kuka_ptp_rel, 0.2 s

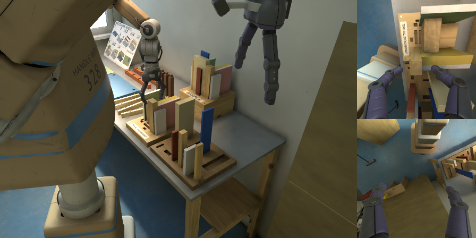R joints 136 4 -112 78 -84 48 68, 391 -122 576, 0 0 -100, 0 100 0, 126, tips 0 -74 146, 0 74 147. L joints 83 80 -123 100 -50 -6 -44, 244 517 190, 0 -2 -100, 88 48 -1, 63, tips 0 41 147, 0 -38 147. Torso joints 761. Base. Camera 185 -550 779, 14 83 -55, 99 -15 1

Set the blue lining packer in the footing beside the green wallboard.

R: PTP_REL {A1 -0.04, A2 -0.06, A3 -0.14, A4 -0.18, A5 0.02, A6 0.05, A7 -0.17}
L: PTP_REL {A1 2.92, A2 -1.12, A3 2.43, A4 2.22, A5 -5.43, A6 -0.05, A7 3.56}
L: GRIP(70.8)
